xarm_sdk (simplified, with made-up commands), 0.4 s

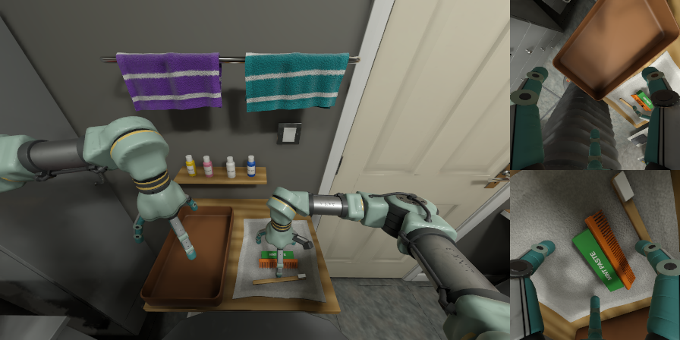R 436 -75 26, 0 0 -100, -48 88 0, 128, tips 0 -72 146, 63 36 146, -62 36 146. L 374 199 230, 0 -1 -100, 96 -27 0, 142, tips 0 82 147, 71 -41 147, -71 -41 147. Base. Head 0 35. Camera 115 1 599, 82 0 -58, 0 -100 0
right.set_servo_cartesian([436.1, -75.5, 26.1, 180.0, 0.3, -151.6])
right.set_gripper_position(767)
right.move_thumb(0.0, -72.1, 146.2)
right.move_index(62.7, 35.9, 146.1)
right.move_middle(-62.4, 36.2, 146.2)
left.set_servo_cartesian([373.9, 198.7, 229.9, -180.0, 0.3, 74.0])
left.set_gripper_position(850)
left.move_thumb(0.0, 82.0, 146.6)
left.move_index(71.1, -41.1, 146.5)
left.move_middle(-71.1, -41.0, 146.5)
base.move(0.0, 0.0, 0.0)
head.move(0.0, 34.9)

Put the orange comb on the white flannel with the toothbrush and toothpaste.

right.set_servo_cartesian([433.8, -76.9, 29.6, 180.0, 0.3, -151.7])
right.set_gripper_position(769)
right.move_thumb(0.0, -71.3, 146.8)
right.move_index(62.7, 36.1, 145.9)
right.move_middle(-62.6, 36.5, 146.1)
left.set_servo_cartesian([373.8, 198.7, 229.9, -179.9, 0.3, 74.0])
head.move(-0.1, 34.9)
